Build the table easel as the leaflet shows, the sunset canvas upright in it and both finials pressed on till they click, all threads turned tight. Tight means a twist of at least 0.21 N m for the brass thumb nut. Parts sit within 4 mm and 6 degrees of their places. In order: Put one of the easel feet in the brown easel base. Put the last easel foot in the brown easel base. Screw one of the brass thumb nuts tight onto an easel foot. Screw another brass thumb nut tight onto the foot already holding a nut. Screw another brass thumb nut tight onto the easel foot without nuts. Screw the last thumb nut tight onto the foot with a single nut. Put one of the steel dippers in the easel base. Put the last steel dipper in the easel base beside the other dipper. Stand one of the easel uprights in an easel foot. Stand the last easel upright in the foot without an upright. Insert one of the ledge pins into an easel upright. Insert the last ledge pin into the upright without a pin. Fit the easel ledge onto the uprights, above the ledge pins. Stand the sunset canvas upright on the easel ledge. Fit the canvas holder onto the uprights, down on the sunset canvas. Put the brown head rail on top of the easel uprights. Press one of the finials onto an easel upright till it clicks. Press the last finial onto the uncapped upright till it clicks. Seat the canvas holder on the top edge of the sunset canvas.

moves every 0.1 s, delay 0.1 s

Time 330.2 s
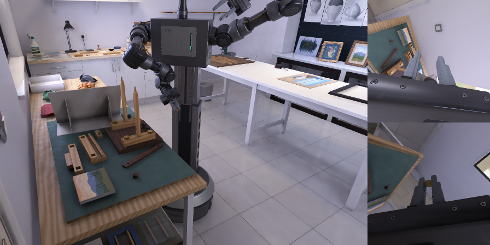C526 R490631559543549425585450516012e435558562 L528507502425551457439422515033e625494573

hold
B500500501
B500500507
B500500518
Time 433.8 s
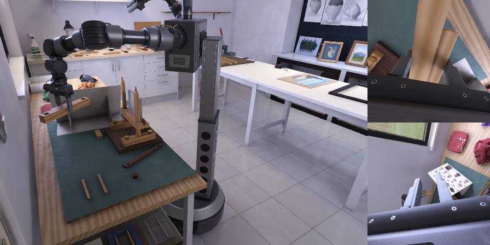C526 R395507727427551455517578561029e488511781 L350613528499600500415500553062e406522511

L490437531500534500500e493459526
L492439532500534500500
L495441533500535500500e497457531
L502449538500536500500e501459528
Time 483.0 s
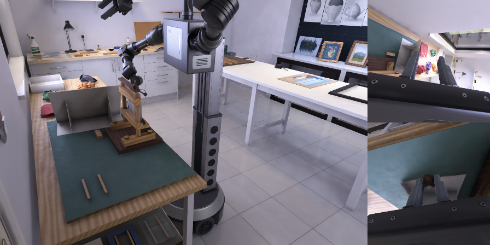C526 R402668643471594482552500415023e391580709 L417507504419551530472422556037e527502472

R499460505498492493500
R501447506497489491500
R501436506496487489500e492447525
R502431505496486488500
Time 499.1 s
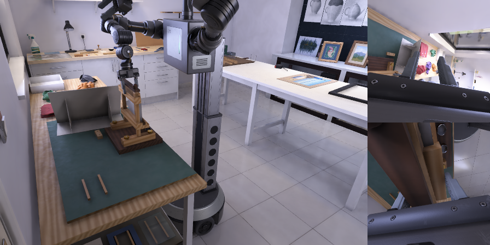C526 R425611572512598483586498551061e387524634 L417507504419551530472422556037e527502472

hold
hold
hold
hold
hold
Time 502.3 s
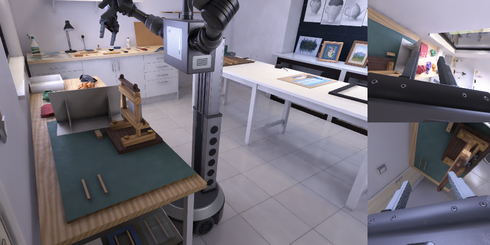C526 R388544602489580442535558573077e389497704 L417507504419551530472422556037e527502472

R463452532490488521500
R463452532490489521500e518510541
R463452532491489521500e518509536
R464454531492491521500e516508530
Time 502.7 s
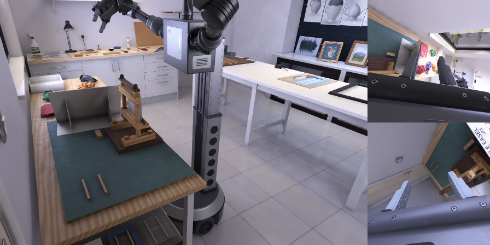C526 R372523616479566427502574567077e397501725 L417507504419551530472422556037e527502472

R466457530492492521500
R473466523494494517500
R481477516496496511500
R490487507498498506500
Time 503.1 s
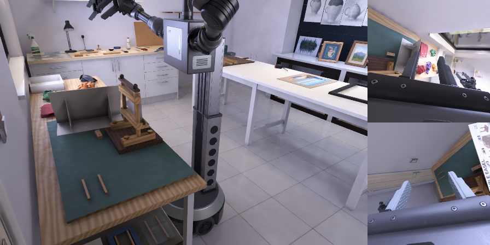C526 R360508627473553420477578559077e400504732 L417507504419551530472422557037e527502472

R497495502
hold
hold
hold
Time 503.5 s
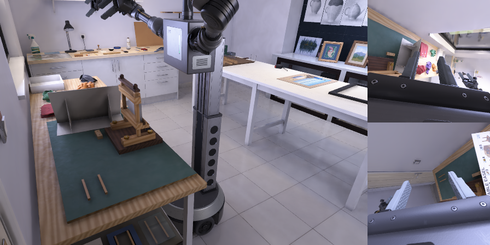C526 R358506628472551419473577557077e401504732 L417507504419551530472422556037e527502472

hold
hold
hold
hold
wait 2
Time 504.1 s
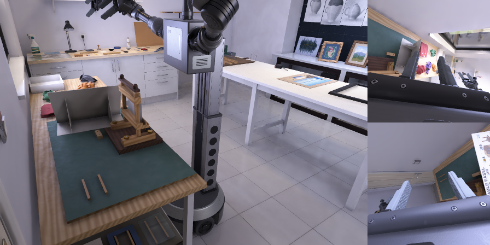C526 R359506628472551419474577557077e401504732 L417507504419551530472422556037e527502472

hold
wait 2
R500499500
hold
hold
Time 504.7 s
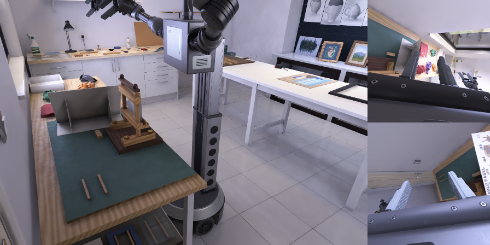C526 R359506628472551419474577557077e401504732 L417507504419551530472422557037e527502472

done
